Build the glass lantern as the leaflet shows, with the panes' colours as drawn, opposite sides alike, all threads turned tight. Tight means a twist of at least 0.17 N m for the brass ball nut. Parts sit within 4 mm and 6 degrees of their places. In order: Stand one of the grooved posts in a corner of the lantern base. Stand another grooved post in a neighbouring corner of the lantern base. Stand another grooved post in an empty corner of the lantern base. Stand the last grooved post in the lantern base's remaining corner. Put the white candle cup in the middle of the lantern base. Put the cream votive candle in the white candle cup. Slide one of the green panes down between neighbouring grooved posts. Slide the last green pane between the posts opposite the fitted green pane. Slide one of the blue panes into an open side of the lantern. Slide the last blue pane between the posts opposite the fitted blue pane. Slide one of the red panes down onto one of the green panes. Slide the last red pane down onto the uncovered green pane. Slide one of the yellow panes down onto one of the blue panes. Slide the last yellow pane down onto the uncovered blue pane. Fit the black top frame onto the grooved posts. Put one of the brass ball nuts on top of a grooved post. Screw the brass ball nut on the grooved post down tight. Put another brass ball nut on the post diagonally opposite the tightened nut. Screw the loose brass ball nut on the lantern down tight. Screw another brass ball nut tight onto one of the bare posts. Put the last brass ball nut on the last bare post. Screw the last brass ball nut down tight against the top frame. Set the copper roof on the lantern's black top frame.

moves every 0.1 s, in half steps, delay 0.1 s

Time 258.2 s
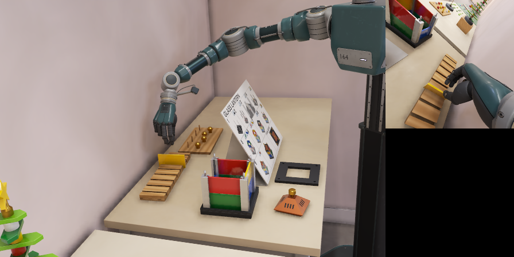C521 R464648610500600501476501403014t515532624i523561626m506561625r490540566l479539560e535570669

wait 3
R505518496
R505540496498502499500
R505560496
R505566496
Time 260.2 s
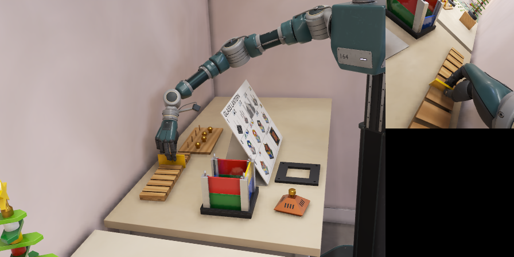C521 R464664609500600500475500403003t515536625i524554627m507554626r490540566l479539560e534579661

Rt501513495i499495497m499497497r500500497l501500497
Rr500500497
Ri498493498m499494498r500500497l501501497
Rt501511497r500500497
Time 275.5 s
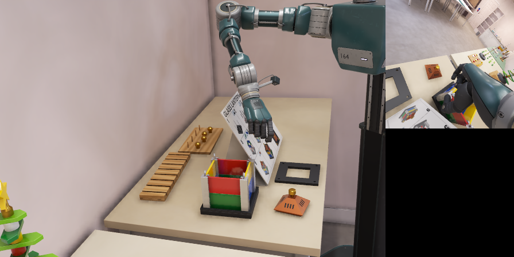C521 R544632558499600497536498407027t516518607i517577608m506544574r490540566l479539559e528548653

R553508514502416501500
R559514513502408501500e493564465
R558520514502404501500e493558449
R552526516502406501500e492538433
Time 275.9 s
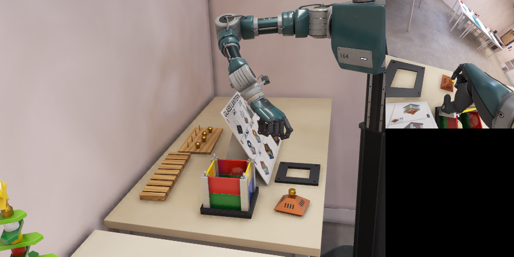C521 R554634561500600498579499438027t516518607i517577608m506544574r490540566l479539560e527557650

R547530513502408501500e493526422
R544536512502410501500e497524415
R538542509501408503500e502522411
R536552510501404503500e507522404
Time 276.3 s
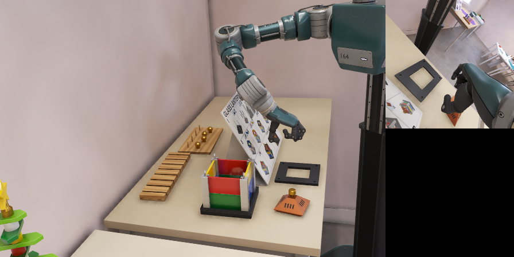C521 R565641564501600499599499511027t516518607i517577608m506544574r490540566l479539560e526565629

R529554509501408503500e513524405
R522548505500416500500e517524421
R516548504500426500500e519522429
R514552503499432502500
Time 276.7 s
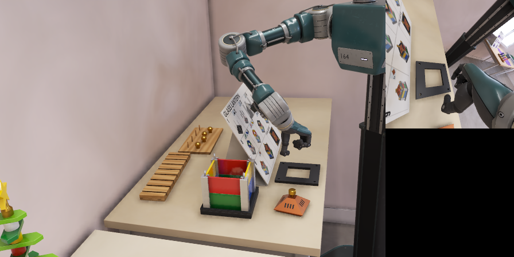C521 R570651566501600500577499564027t516518607i517577608m506544574r490540566l479539560e528569615

R512554502501440503500
R511552501501452503500
R506548501499466502500
R504544500499480502500e515538492
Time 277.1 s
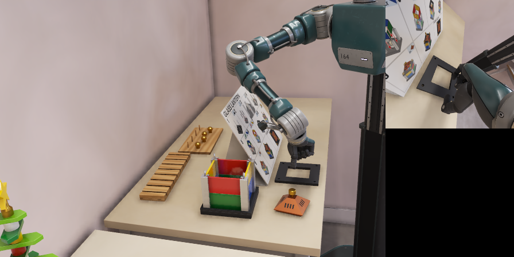C521 R572664566500600500539500592027t516518607i517577608m506544574r490540566l479539560e534576602

R503530499500490500500e511536501
R503514499500496500500e505520503
R503502499
hold
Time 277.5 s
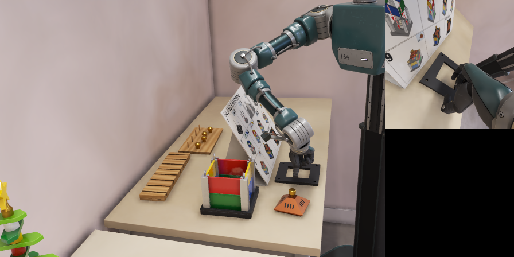C521 R572669567500600500532500595027t516518607i517577608m506544574r490540566l479539560e535580602

hold
hold
R502518501
R502536501
R504542502
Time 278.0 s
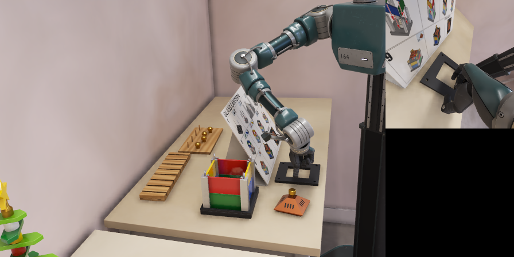C521 R572672567500600500532500595027t516518607i517577608m506544574r490540566l479539560e536583602

R504534500499498502500
R504526500
R501518498
Re503514506
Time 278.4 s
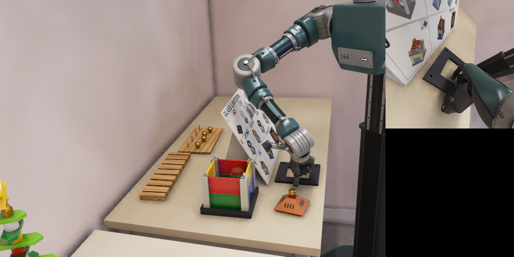C521 R572679567500600500531500595027t516518607i517577608m506544574r490540566l479539560e538586601

R503502499
R502502501
Ri499500501
hold
R503504499
R503506499
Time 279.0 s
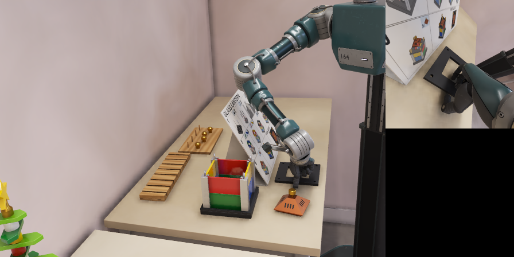C521 R572679567500600500531500595027t516518606i516576607m506544574r490540566l479539560e538588602

R503508499
Ri499501501
hold
Rt499499500
R503506499i499501502
Rt500498500
R503504499t501502500i500498501
Rt501504500i500496501
Ri500496501
Rt501503500i501496501
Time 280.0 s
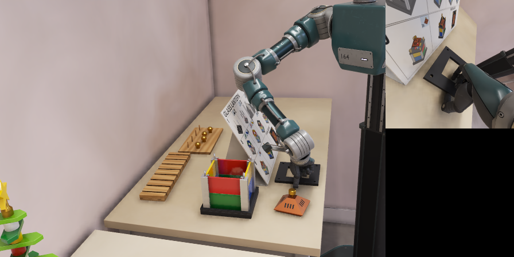C521 R572679567500600500531500595023t516520606i516574607m506544574r490540566l479539560e538588602

Ri500496501
Rt500502500i500496501
Ri500496501
Rt500504500i500496501
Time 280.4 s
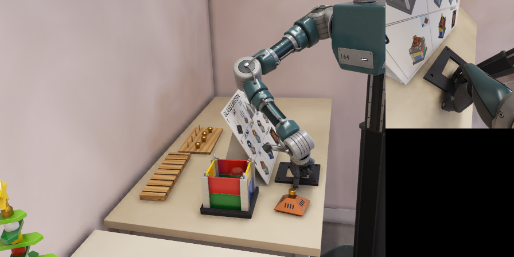C521 R572679567500600500531500595018t517523606i517568607m506544574r490540566l479539560e538588602

Rt500503500i500498500
Rt501511496i502490496m500500498r500500498l500500498
Rt502518493i503484492m500500497r500500497
Rt502520492i503481491m500500497r500500497l501500497
Rt503522491i504480490m500500497r500500497
Rm500500497r500500497l501501498
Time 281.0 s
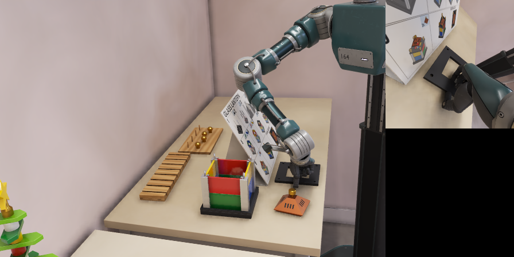C521 R572679567500600500531500595017t517524606i517568607m506544571r490540563l479540557e538588602

Rm500500497r500500497l500500498
Rt501521491m500500497r500500497l500500498
R500502500500500500500
Rm500500497r500501497l500501498
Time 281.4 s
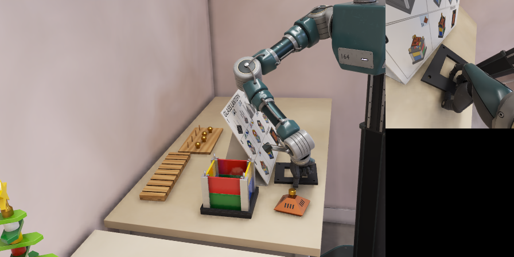C521 R572679567500600500532500595016t518525606i524568607m506544567r490540560l479540554e538588602

Re499476481
R502504501e498452461
Rt502521491i497480489m500501498r499501499l500501498e501444451
Re505446451
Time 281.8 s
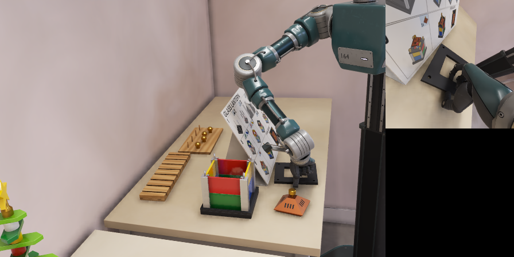C521 R572679567500600500532500595016t518525606i524568607m506544565r491541557l479541552e538583598

Re511448449
Rt503521491r500502499e516450448
Re515460458
hold
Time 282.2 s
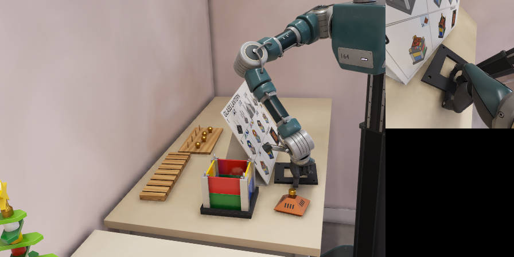C521 R572679567499600500531500595016t517525606i523568607m506545563r490543556l478542551e541569585

hold
hold
R504490502t504521491e494502511
R504474502e485498524
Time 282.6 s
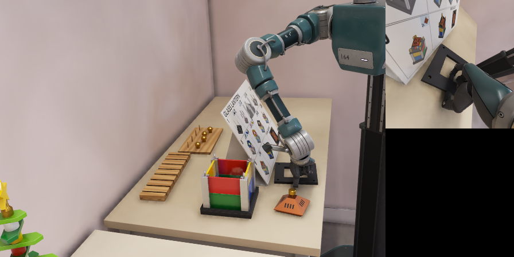C521 R572679567499600500531500595016t517525607i523568608m506545563r490543556l478542551e540569586

R502456501500508500500e478492534
R501448498500516500500t505521491i499479487e474490541
R499452497501524498500e475496543
R499458497503532499500e476508551
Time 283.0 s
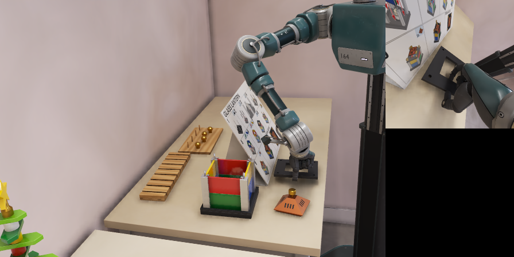C521 R572672567500600499537501593016t518525607i520568609m506545563r490543556l478542551e537567591

R496460498503540499500t500521491i504480489e476520564
R495460497503548499500
R493464496503552499500
R495468493501552498500
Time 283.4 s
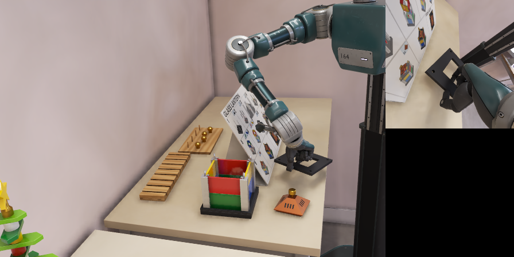C521 R571663566500600500562500579016t521525607i517568608m506545563r490543556l478542551e531569604

R495470493501552498500
R494470495501554498500e486488549
R492470494501556498500e487486550
R490470493501556498500e489488551
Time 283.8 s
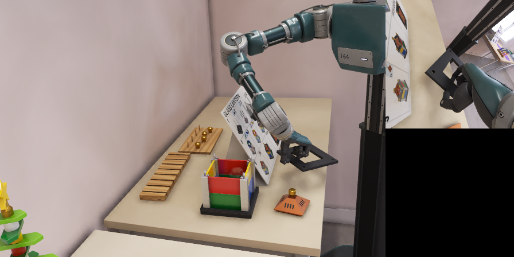C521 R569657565500600500590500544016t521525607i517568608m506545563r490543556l478542551e527566617

R491470491499554497500t499521491i504480488e491488552
R491472491499554497500e493488553
R489472492499556497500e495490552
R487472491499556497500e497490553
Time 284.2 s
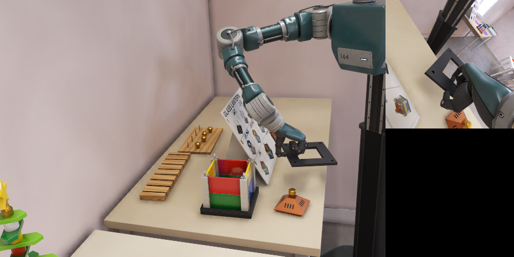C521 R566652563501600500599499510016t520525607i517568608m506545563r490543556l478542551e526563625

R487472491499556497500e499488549
R487474491499554497500e500484547
R485474490499554497500e501480546
R486476488499556497500e502478544
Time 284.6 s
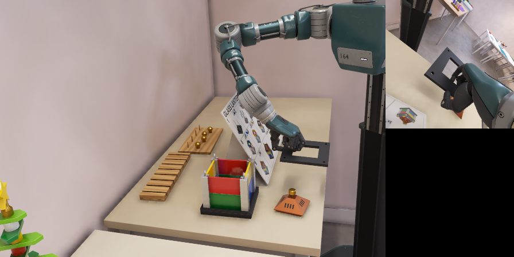C521 R562646561502600499593498464017t519525607i517568608m506545563r490543556l478542551e525559638

R486476488499556497500e503478538
R486476488498554499500e503474533
R483476489498554499500t500521491i504479487e504466527
R484478487498556499500e503462520
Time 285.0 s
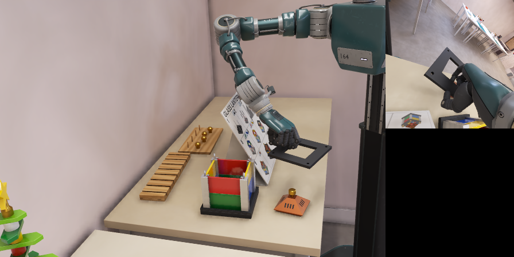C521 R559641559501600498571498430017t519525607i517568609m506545563r490543556l478542551e526552644

R484480487498554499500e504472513
R486482488498550499500e503476515
R489482490499548497500e504494518
R489482490497546496500e505520534
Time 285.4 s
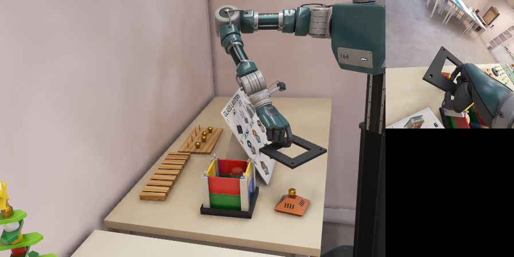C521 R554638556500600497540497408016t517525607i519568609m506545563r490543556l478542551e527546647

R489484490496540498500e505532534
R494490495497524501500
hold
hold
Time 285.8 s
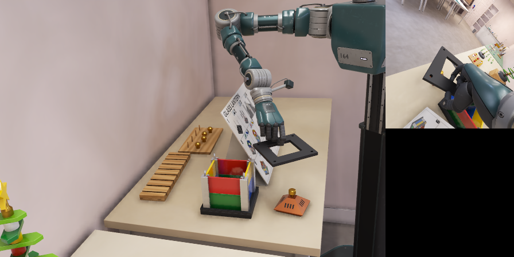C521 R552636555500600496518496402016t517525607i519568609m506545563r490543556l478542551e527551651

hold
hold
R497490494498522499500
R486484488498544499500t504521491i502479486
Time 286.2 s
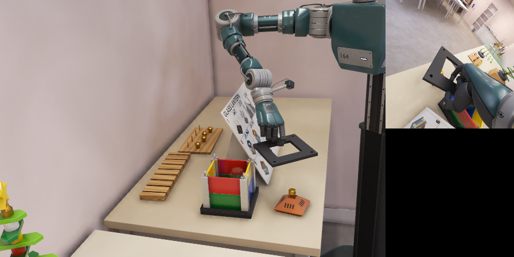C521 R552636555500600496516496401016t517525607i520568609m506545563r490543556l478542551e527553652

R481482488498556499500
R481482485497556501500
R482482484497556501500
R480484483496556500500e499524481
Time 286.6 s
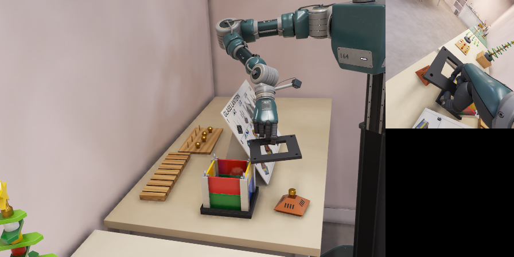C521 R548633552499600496481496402016t518525607i519568609m506545563r490543556l478542551e528560653

R481484485497556501500
R481484485497556501500
R482484484497556501500
R479486484499556502500
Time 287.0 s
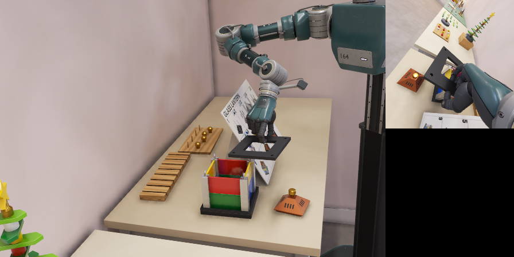C521 R542630549497600495439495421016t518525607i519568609m506545563r490543556l478542551e527566645

R481486485499556502500e497510442
R480488483499556502500e498506436
R480488483499556502500
R479490484502554501500
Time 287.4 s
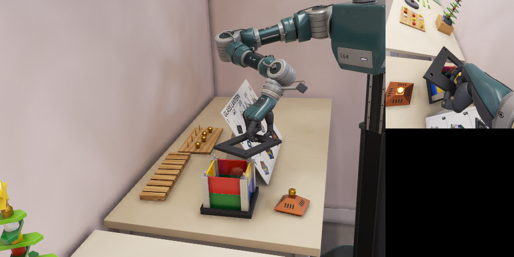C521 R537627545495600496412494452016t518525607i519568609m506545563r490543556l478542551e526569632

R479492484501552503500
R479494484501552503500
R476498481499552502500e510514442
R474502480499550502500e512512443
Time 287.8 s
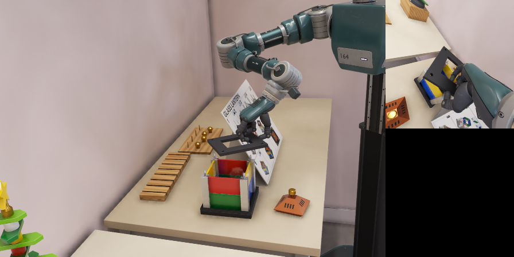C521 R532626542494600499401494490016t518525607i519568609m506545563r490543556l478542551e528572620

R475510483501544503500e513514448
R482516486501538503500e511504454
R489524490501530503500e508498463
R492530494501520503500e508502472
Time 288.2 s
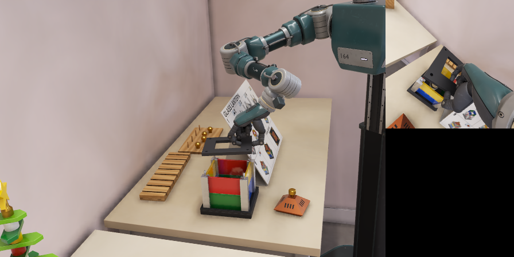C521 R527630539494600501402494521016t518525607i519568609m506545563r490543556l478542551e530574611

R497532496499510502500e507512486
R500528500499504502500e505514494
R503514499e503506495
hold
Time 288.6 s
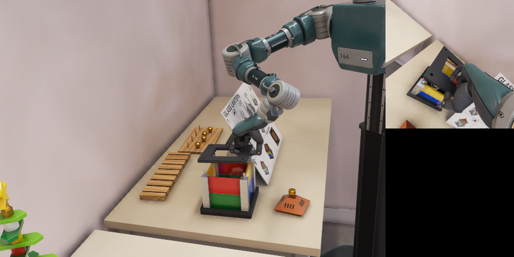C521 R525636538494600501404494528016t518525607i519568609m506545563r490543556l478542551e531576610

hold
hold
R503496499501500503500
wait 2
R504506500506502501500t503521492
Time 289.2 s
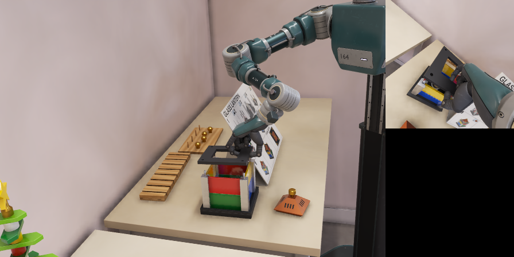C521 R525637538493600502404493528016t518525607i519568609m506545563r490543556l478542551e531576609

R505512498512504499500
R507516495513504500500
R506514497512502502500
R505508498508502502500
